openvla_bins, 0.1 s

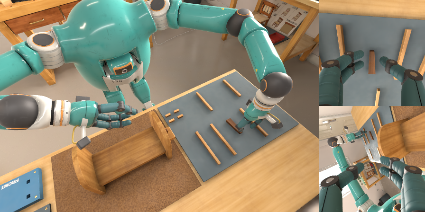R -87 27 457, 83 6 55, -52 45 73, 30, tips 0 -24 145, 12 23 147, -12 23 146. L 339 79 639, 8 58 81, -88 42 -21, 30, tips 0 24 145, 12 -23 147, -12 -23 146. Base. Camera 1445, -8 -57 -81

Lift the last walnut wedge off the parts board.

128 128 128 128 128 128 60 128 128 128 128 128 128 128 128 128 126 130 138 128 128 128 62 128 128 128 128 128 128 128 128 128 128 128 128
